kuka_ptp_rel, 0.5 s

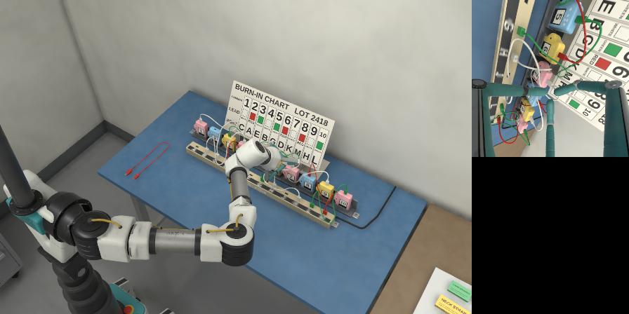R joints 87 62 -97 101 46 -56 65, 762 -405 918, 65 -12 -75, 74 -11 66, 17, tips 0 -15 168, 12 7 167, -13 7 167. Torso joints 316. Base. Camera -272 -955 2300, 52 40 -75, 57 -82 -4

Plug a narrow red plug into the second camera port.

PTP_REL {A1 4.56, A2 -1.99, A3 0.13, A4 11.30, A5 11.40, A6 -14.13, A7 2.93}
GRIP(15.7)
SET_thumb({thumb_x 0.0, thumb_y -1.8, thumb_z 1.0})
SET_index({index_x 3.0, index_y 1.0, index_z 1.0})
SET_middle({middle_x -2.9, middle_y 1.9, middle_z 1.0})
